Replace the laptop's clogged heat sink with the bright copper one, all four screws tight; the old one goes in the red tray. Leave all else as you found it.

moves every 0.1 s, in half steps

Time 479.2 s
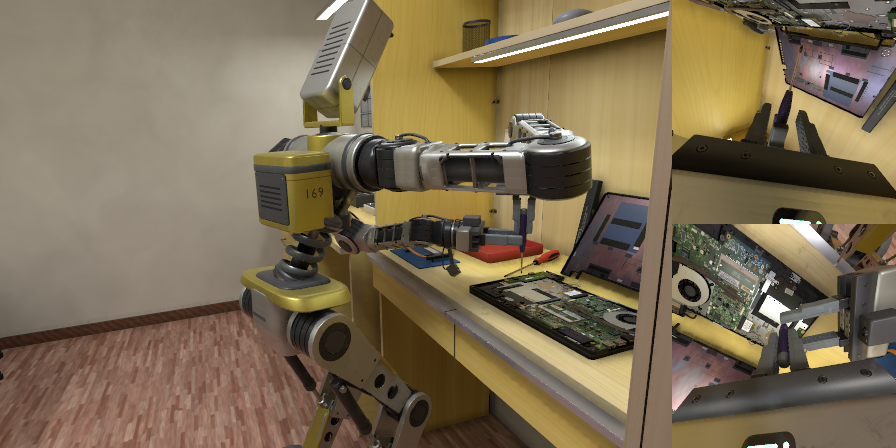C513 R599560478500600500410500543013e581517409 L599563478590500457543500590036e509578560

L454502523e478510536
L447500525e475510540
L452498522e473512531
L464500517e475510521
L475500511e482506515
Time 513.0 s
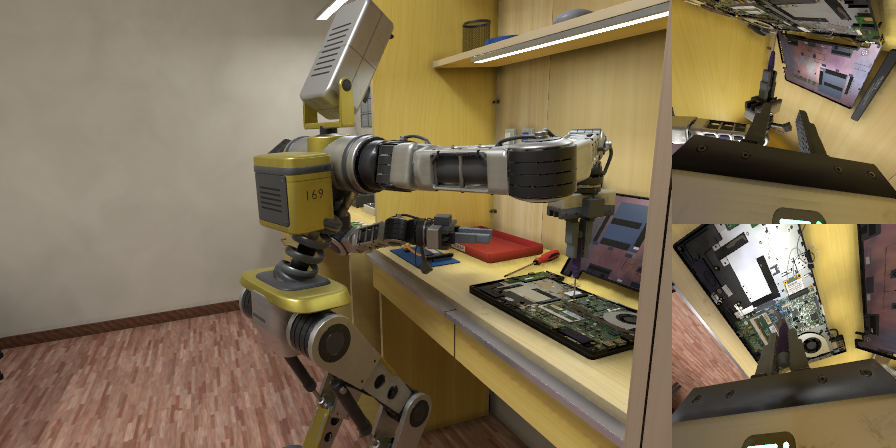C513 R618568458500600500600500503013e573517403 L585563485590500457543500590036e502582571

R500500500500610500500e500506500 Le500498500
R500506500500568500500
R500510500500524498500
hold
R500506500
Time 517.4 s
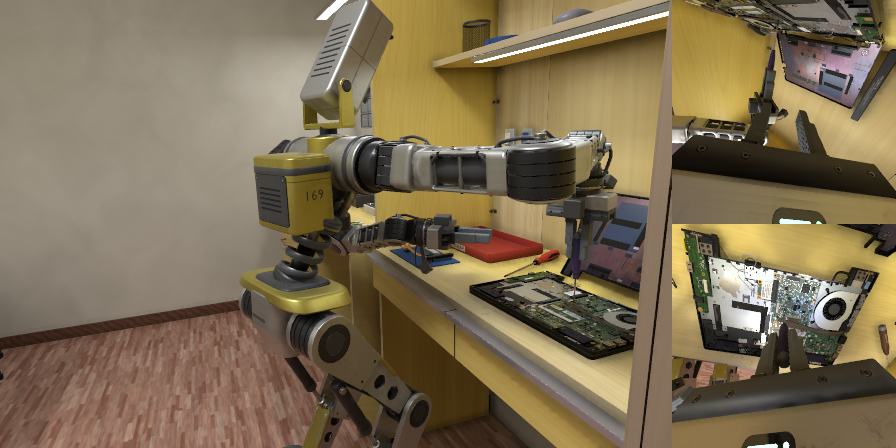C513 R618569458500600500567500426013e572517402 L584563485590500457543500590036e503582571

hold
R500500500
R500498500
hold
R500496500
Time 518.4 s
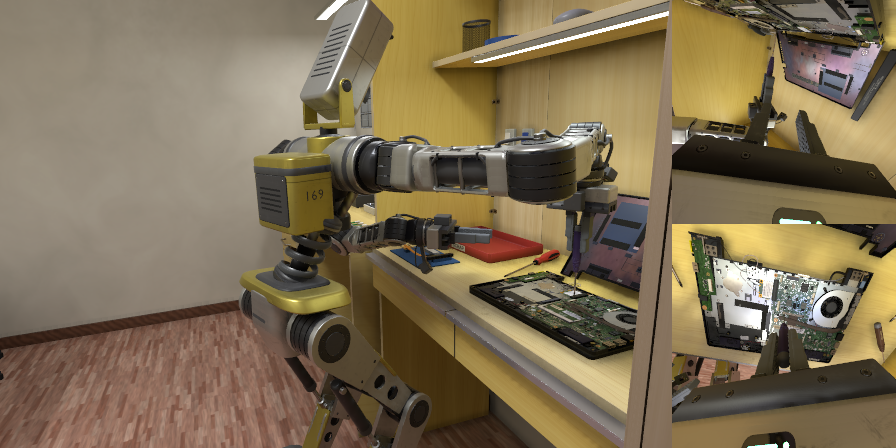C513 R618565458500600500567500426013e572517402 L585563485590500457543500590036e503582571

R500482500
hold
hold
R500500500
hold
R500498502500506500500
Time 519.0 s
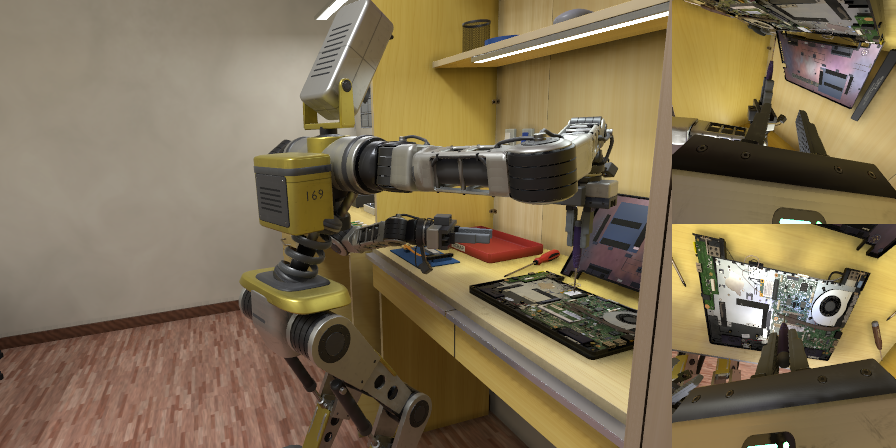C513 R618563458500600500567500426013e573517403 L585563485590500457543500590036e503582571

R494490517500530500500
R484482535500554500500
R471484567500566500500
R459490595500570502500
R451496612500570502500e567502560
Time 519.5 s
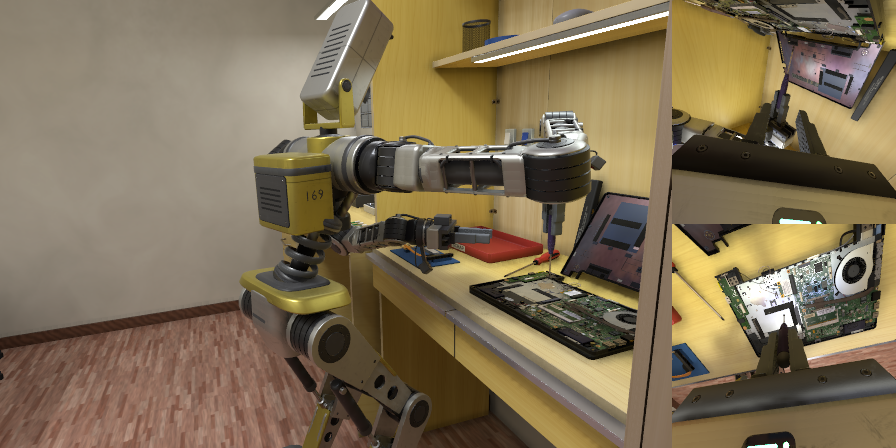C513 R611559476500600500519500402013e581518409 L585563485590500457543500590036e503582571

R448498618500570500500e570496573 Le494496499
R449500620500570500500e569496587
R450500618500570500500
R448500618502572500500
R447500619502572500500
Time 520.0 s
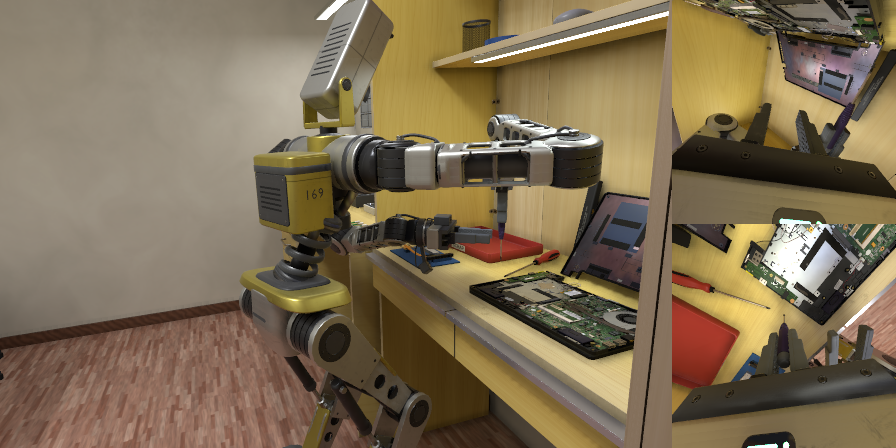C513 R596559508500600500454500411013e600518434 L585563485590500457543500590036e502581570

R447500619502570500500e540492625
R447500619502570500500e527488629
R447500619502570500500e514490632
R449500620500570500500e502492631
R449500620500570500500e488490630
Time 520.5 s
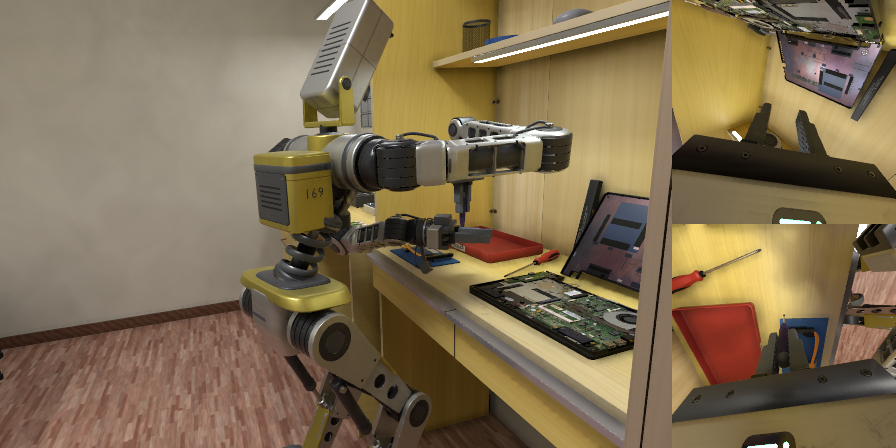C513 R584559538500600499412500452013e607515471 L585563485590500457543500590036e502581570

R447500619502570500500e474486627
R448500618502570500500
R451502610502570500500
R462514590502570500500
R473528566502570498500
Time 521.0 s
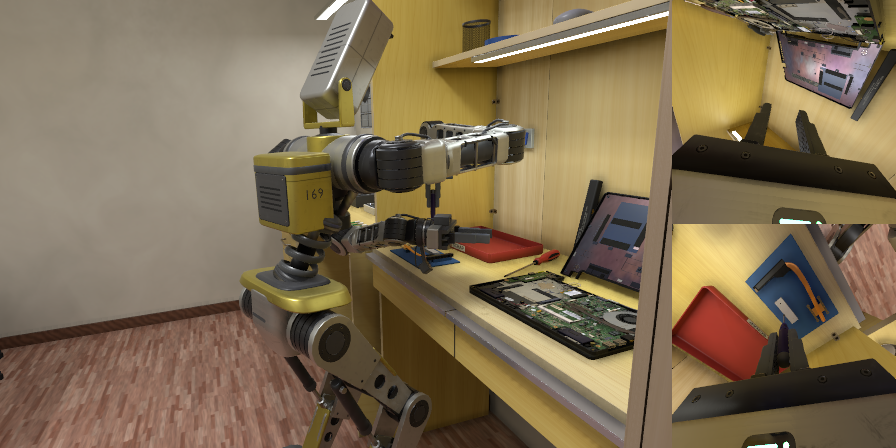C513 R569562570500600499403500523013e597513502 L584563485590500457543500590036e502581570

R482530543502570498500
R490524526502566500500
R497512512500540500500
R500504502500514500500
hold
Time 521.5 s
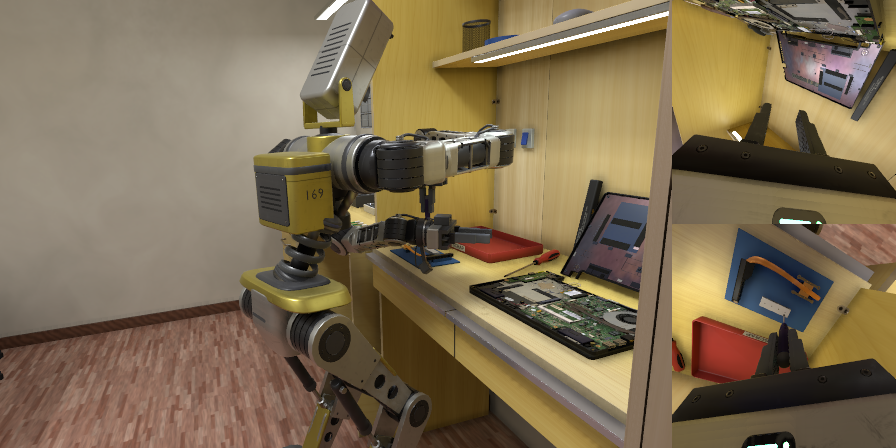C513 R567566575501600500418501558013e593516508 L585563485590500457543500590036e502581571

hold
R500506500
R500512498
R502514498
R502510500
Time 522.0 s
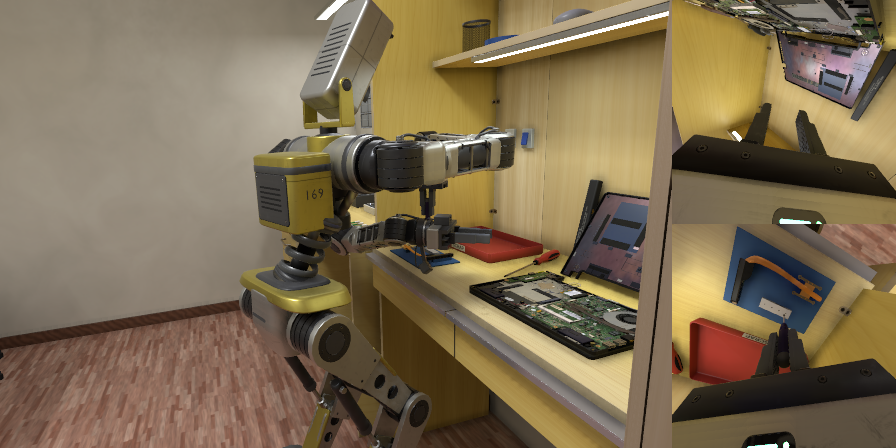C513 R568568575500600500418500558013e593517508 L585563485590500457543500590036e502581571

R500506500
hold
R500500500
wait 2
R500502500
R498504502
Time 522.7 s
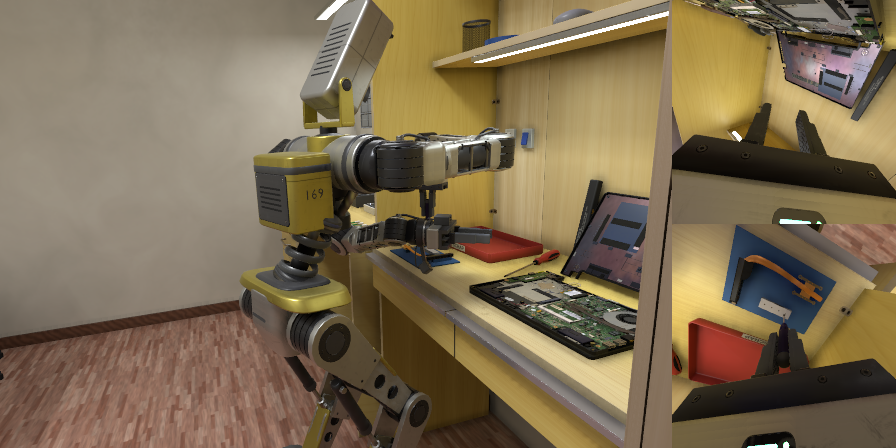C513 R568569575500600500418500557013e593518508 L585563485590500457543500590036e502581571

R498506500e500498500
R500506500e500498500
Re500498500
R500504500
hold
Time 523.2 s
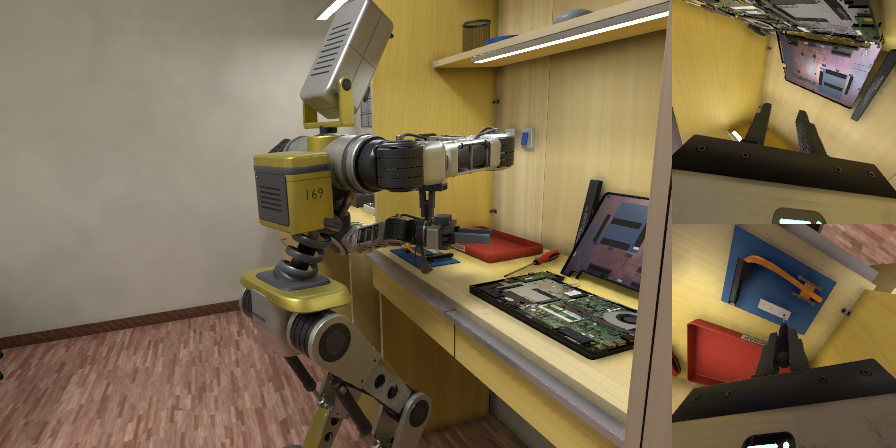C513 R567570575500600500418500557013e593517508 L584563485590500457543500590036e502581570

hold
R500504502
hold
R497504503
R495504503
R495504505
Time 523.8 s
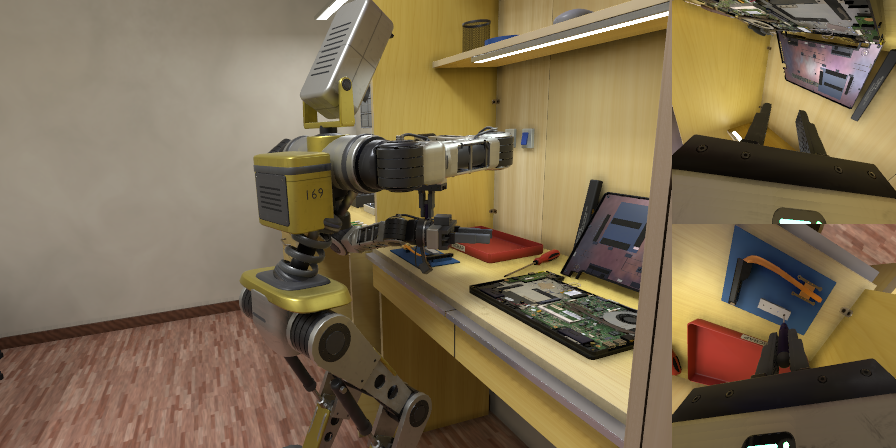C513 R567570575501600499418501558013e593517508 L584563485590500457543500590036e502581571

R495504505
hold
hold
hold
R498498502
R495498503
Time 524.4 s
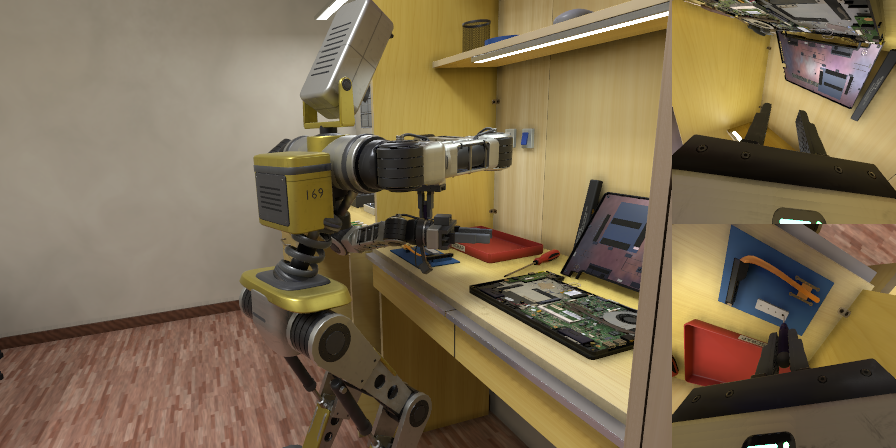C513 R566570576500600500418500557013e593517509 L585563485590500457543500590036e502581571

R493492505
R495484503500504500500
R502474492500526500500
R507466477500548500500
R519462451500558500500
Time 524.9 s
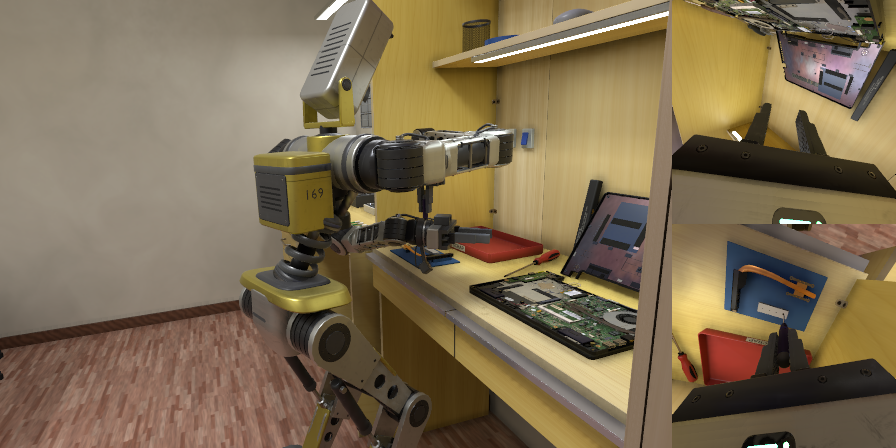C513 R566565574501600500431500572013e593515508 L585563485590500457543500590036e502581571

R528462426500560500500e540478431
R537476404500560502500e547486408
R540492390500560502500e544494395
R544500385498562500500
R544502383498562500500
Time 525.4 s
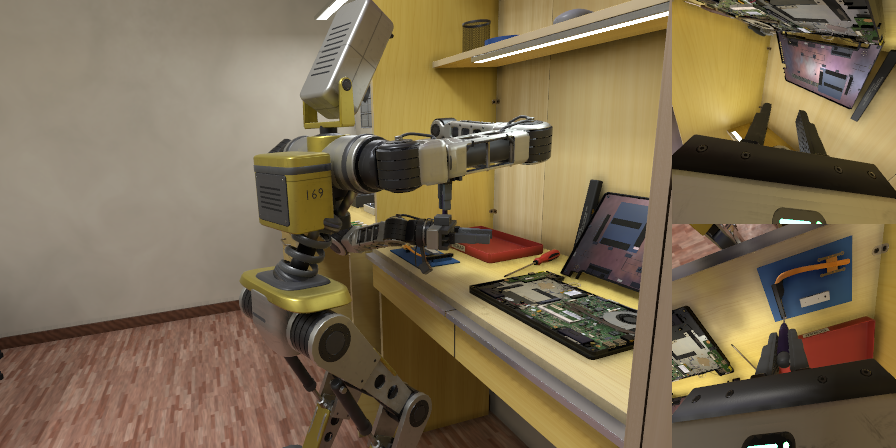C513 R575559551500600501476499597013e605512482 L585563485590500457543500590036e502581571

R544502383500560502500
R544502383500560502500
R544500385498560502500
R544500385498560500500
R544502383498560500500
